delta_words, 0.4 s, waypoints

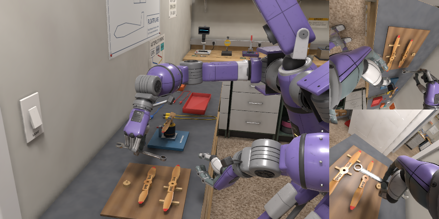R -80 468 858, -6 100 3, -29 1 -96, 2, tips 18 34 106, 19 57 108, 7 45 65, -10 42 58. L 108 432 739, -53 0 85, 0 -100 0, 23, tips 15 -28 125, 23 -65 125, 6 -66 125, -10 -40 66. Base. Camera 583, 0 35 94, 100 -1 0

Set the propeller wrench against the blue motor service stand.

R right 13 up 12 away 24 tipaway 5 ccw 31 tipright 2 close 2t500502498i500496499m500500500r500500500 L left 32 up 3 away 99 cw 1 close 1t500500500i500501500m500500500r500500499 B500500500
